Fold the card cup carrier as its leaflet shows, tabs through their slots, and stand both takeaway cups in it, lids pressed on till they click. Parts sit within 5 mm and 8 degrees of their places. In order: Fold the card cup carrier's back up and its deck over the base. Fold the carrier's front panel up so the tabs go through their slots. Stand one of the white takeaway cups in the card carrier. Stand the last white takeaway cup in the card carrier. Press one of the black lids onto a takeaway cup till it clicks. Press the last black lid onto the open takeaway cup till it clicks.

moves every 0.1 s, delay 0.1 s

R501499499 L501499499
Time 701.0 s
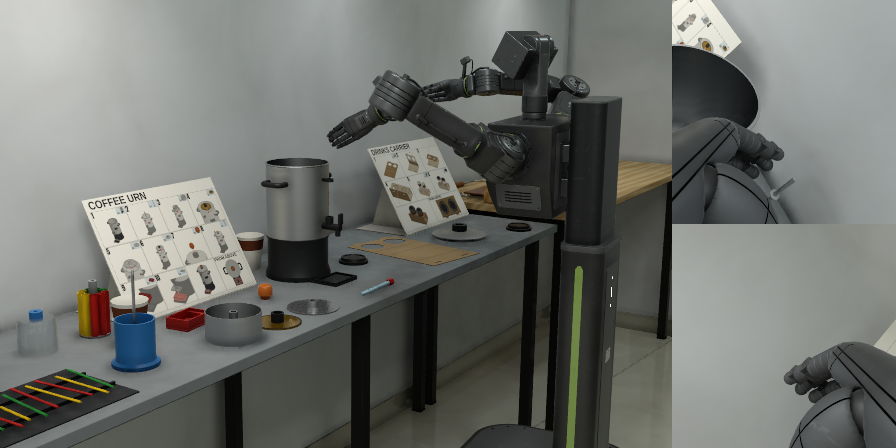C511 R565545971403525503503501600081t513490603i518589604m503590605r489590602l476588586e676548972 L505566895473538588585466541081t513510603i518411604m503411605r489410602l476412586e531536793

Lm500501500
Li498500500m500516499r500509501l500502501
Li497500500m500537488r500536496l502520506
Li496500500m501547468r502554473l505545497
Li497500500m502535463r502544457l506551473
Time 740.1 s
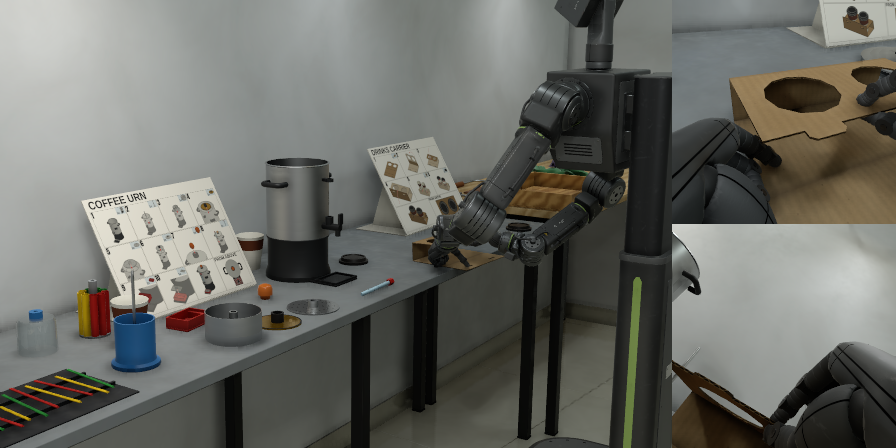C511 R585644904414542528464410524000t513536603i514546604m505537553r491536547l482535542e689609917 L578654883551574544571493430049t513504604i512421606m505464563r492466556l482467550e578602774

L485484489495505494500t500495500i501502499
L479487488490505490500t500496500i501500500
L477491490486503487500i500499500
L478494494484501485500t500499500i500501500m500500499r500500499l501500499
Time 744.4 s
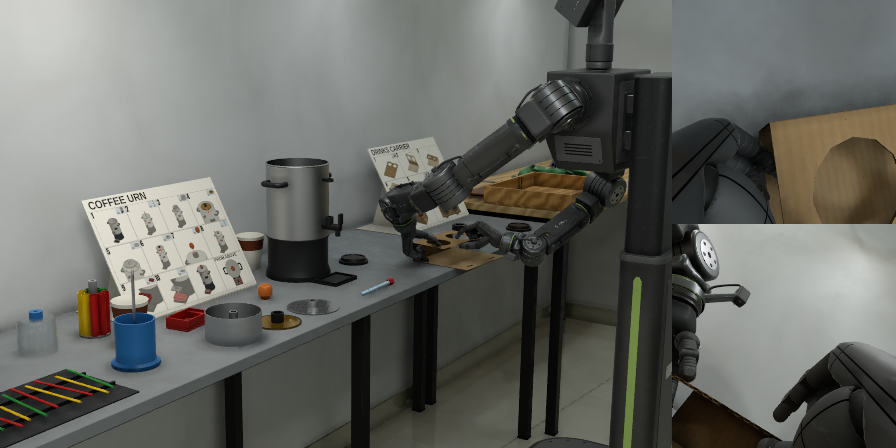C511 R586645903414543528463410524009t513524604i513554605m505537557r492535549l481534545e689609917 L564650893587547516549421464031t513490604i513431606m505463563r492466555l482467550e564590810

R505500496498498499500t500499500i500501500m500500502 Lt500499500i498476495
R513500487495494496500i500501500r500500502l501499503 Lt500500501i498475495
R522501476493490493500 Lt500501500
R527503467492488491500m500500502l500500501 Lt500502500i498473494
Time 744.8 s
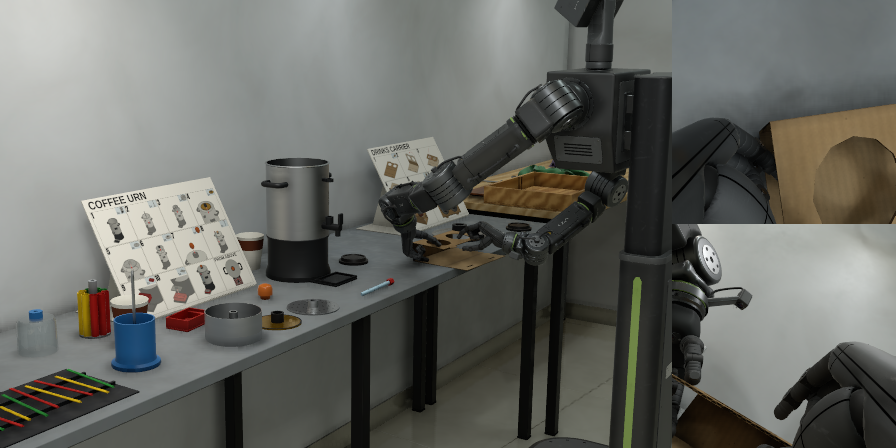C511 R588645901414546523460412526012t513521604i513556605m506537559r492534553l482533549e691609917 L564650893587547516549421464032t513491605i513431606m505463563r492466555l482467550e564590810

R528508463491488490500r500500502 Lt500502500
R526514462490489489500m500500502 Lt500502500i498472493
R518521470490491489500m500500502 Lt500502500i498471493
R508529483491494487500
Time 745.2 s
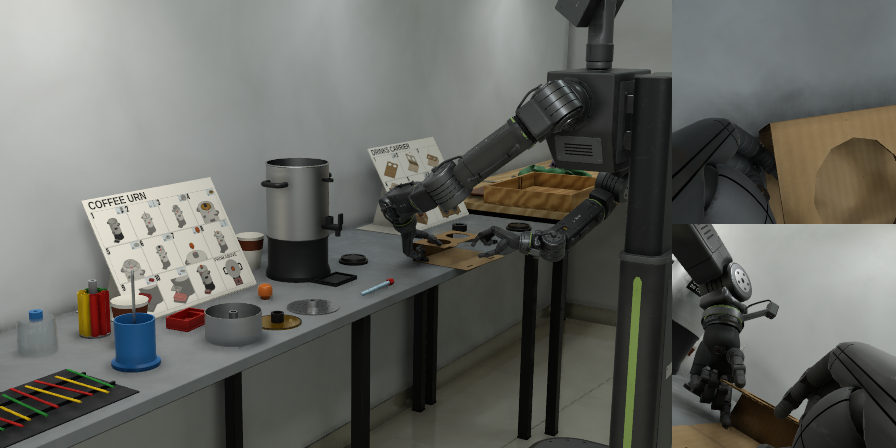C511 R597648889418557507447420529012t513521604i513556605m506536561r492534555l482533550e698607919 L564650893587547516549421464035t513494605i513430606m505463563r492466555l482467550e564590810

R497528497493497489500 Lt499501500i497470492
R487518509 Lt499501500
R484503513 Li498469492
R487487510e495495510 Li498468491
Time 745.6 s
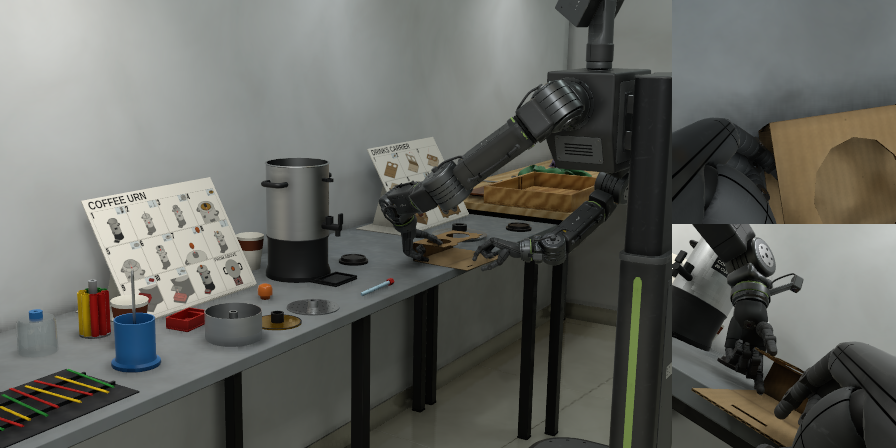C511 R597656887425566500438429532012t513521604i513556605m506536562r492534555l482533550e697607918 L565650893587547516549421464037t513496605i513430606m505463563r492466555l482467550e564590810

R492478506500500499500
R494472504
R492472506t500503500 Li498468490
R489473508 Lt499499499
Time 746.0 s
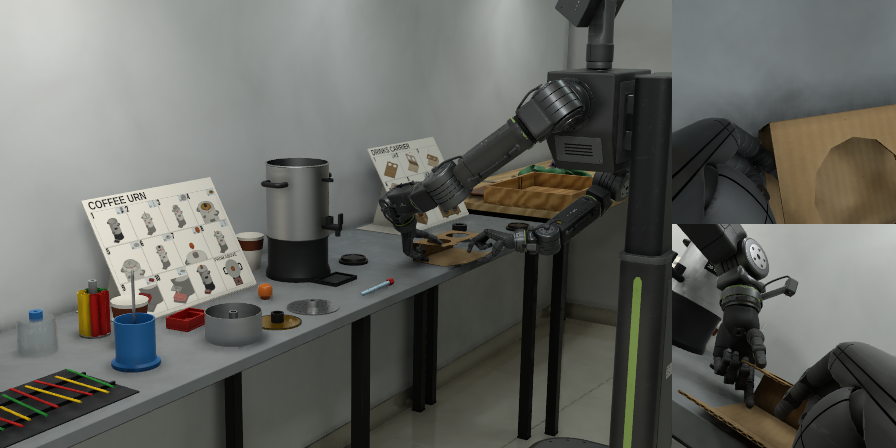C511 R594650889425567500437430532015t512519604i513556605m506536562r492534555l482533550e696606921 L564650893587547516549421464037t513496605i513430606m505463563r492466555l482467550e564590810

R486475511t500505500 Li498468490
R484478513t501506500 Li498468491
R485483512t501507500 Lt499499500i498469491
R490490508
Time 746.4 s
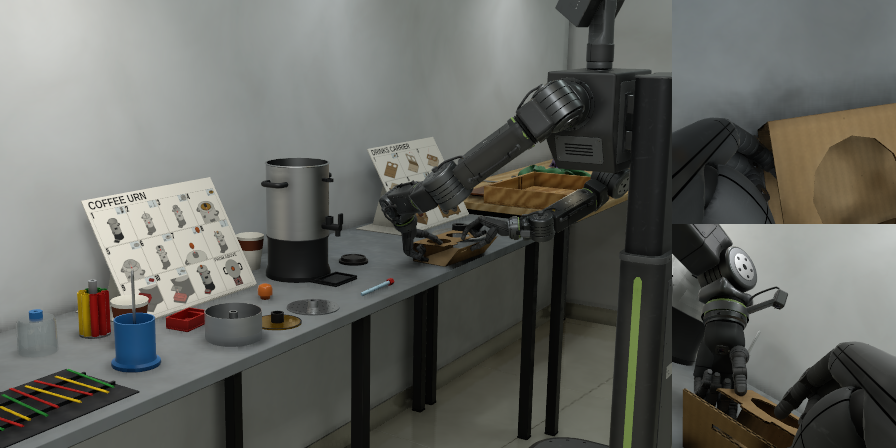C511 R589642893425567500437430532015t512519605i513556605m506536562r492534555l482533550e696604924 L565649893587547516549421464038t513496604i513429605m505463563r492466555l482467550e564590810

R495495504t501507499 Li498469491
Rt501507499
hold
Rt500506498 Lt498498500
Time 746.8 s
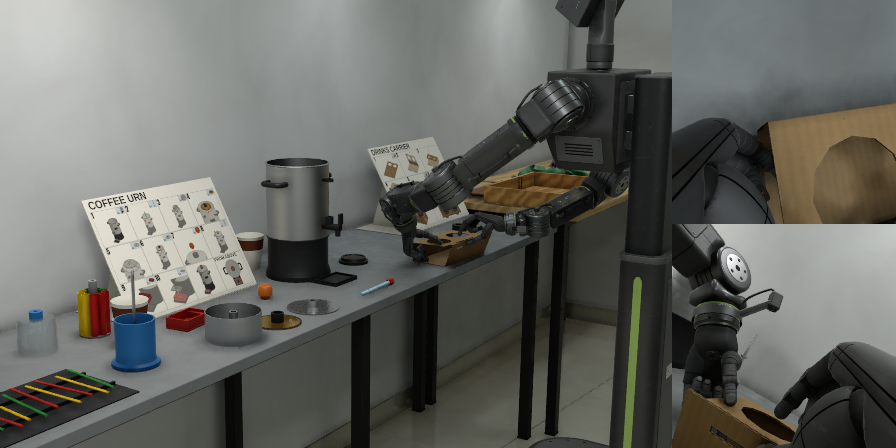C511 R588640894425567500437429532012t513522605i513556605m506536562r492534555l482533550e695603925 L565650893587547516549421464038t513496604i513429605m505463563r492466555l482467550e564590810

hold
Lt499498501
hold
R499500501
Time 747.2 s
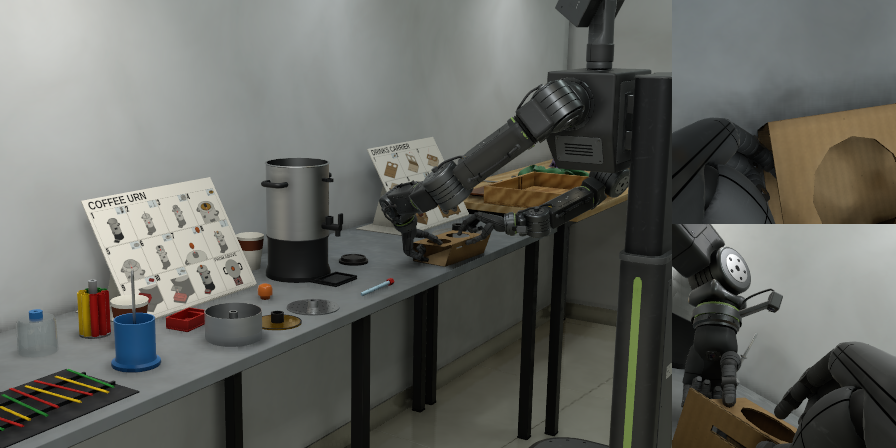C511 R588640894425567500437429532010t513523604i513556605m506536562r492534555l482533550e695603925 L565650893587547516549421464037t512495605i513429605m505463563r492466555l482467550e564590810

R495498503 L501507498501500501500
R492496506t500503499 L502507498502500503500i499469492e499500494
R491496507
R493497506 L501507498501500502500
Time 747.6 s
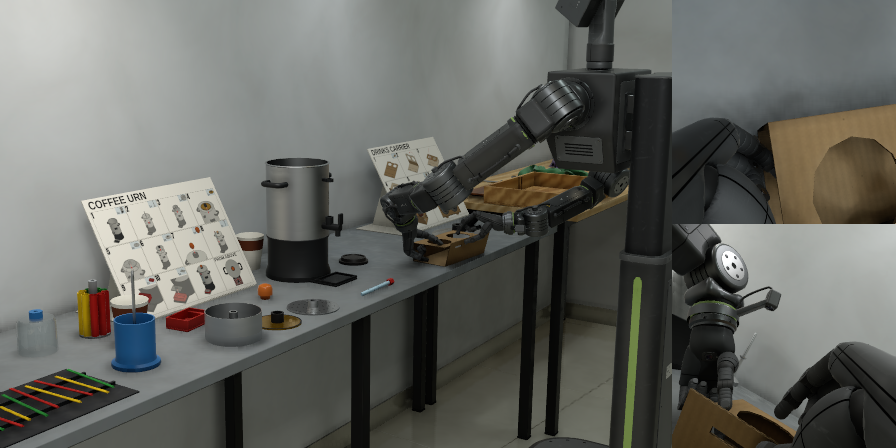C511 R586639896425567500437429532011t513523604i513556605m506536562r492534555l482533550e694603926 L565650893586549517551423462036t512495605i513429606m505463563r492466555l482467550e564590808

Rt500503500 L501507498501500502500i499467490
R497499503 L502507498501500502500
Rt499502500 L502507498501500502500t500499499
R497500502 L502507498501500502500i498467490
